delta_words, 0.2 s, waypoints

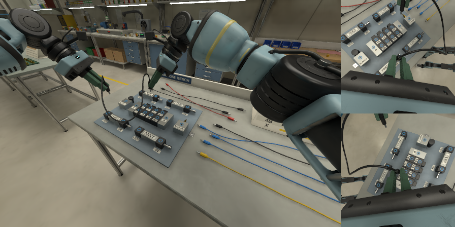R -74 204 419, -58 82 -6, -10 0 100, 12. L -248 199 388, 58 81 5, 8 0 -100, 12. Base. Head -1 41. Camera 427, 0 65 76, 100 0 0

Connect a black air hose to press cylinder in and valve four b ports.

R down 4 close 12 L down 4 close 12
